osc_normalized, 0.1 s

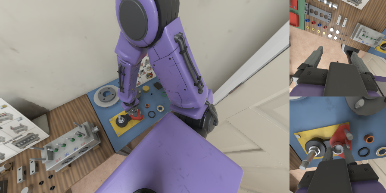R 354 -190 69, 0 0 -100, -16 -99 0, 37. L 420 429 379, 0 0 -100, 0 -100 0, 94. Base. Head -46 56. Camera 100 -51 659, 39 -40 -83, -72 -70 0

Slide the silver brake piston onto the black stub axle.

[0.005, 0.003, -0.009, 0.000, 0.000, 0.000, 0.99, 0.000, 0.000, 0.000, 0.000, 0.000, 0.000, -1.00, 0.000, 0.000, 0.000, 0.000, 0.000]
